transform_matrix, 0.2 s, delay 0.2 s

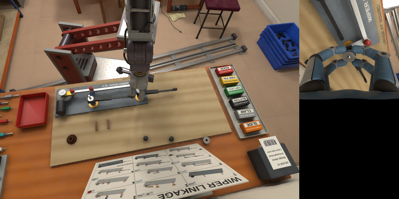R 356 -456 873, 0 0 -100, 12 99 0, 11, tips 18 -13 131, 18 13 131, -18 14 130, -18 -13 131. Base. Camera 405 -814 1508, 0 46 -89, 99 11 5
matrix: -0.993 0.118 0.000 0.356 0.118 0.993 -0.001 -0.456 0.000 -0.001 -1.000 0.873; gripper: 0.011; thumb: 0.018 -0.013 0.131; index: 0.018 0.013 0.131; middle: -0.018 0.014 0.130; ring: -0.018 -0.013 0.131
base: 0.000 0.000 0.000

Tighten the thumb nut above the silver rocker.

matrix: -0.993 0.119 0.000 0.356 0.119 0.993 -0.001 -0.456 0.000 -0.001 -1.000 0.873; gripper: 0.000; thumb: 0.018 -0.009 0.128; index: 0.018 0.006 0.128; middle: -0.018 0.006 0.128; ring: -0.018 -0.005 0.127
